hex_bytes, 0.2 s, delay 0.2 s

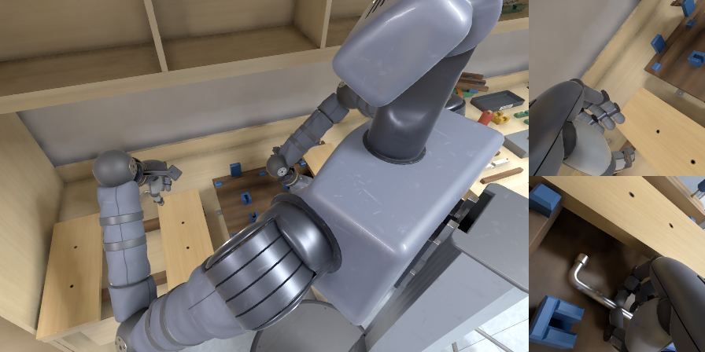R 146 856 705, 0 100 0, 99 0 16, 0, tips 18 37 105, 19 57 107, 7 43 66, -10 40 59, -21 40 53. L -258 593 501, 0 100 0, -4 0 -100, 31, tips 15 -24 125, 21 -70 125, 4 -70 125, -12 -70 122, -27 -72 109. Base. Camera 1624, 0 72 69, 100 -1 0

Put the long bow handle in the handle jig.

7FA7DC6EA8007FF7F1FFF8008008008008008008008008007FA80A7F4800800800800800800800800800AE5800800800800800800800800800800800800800800800800800800
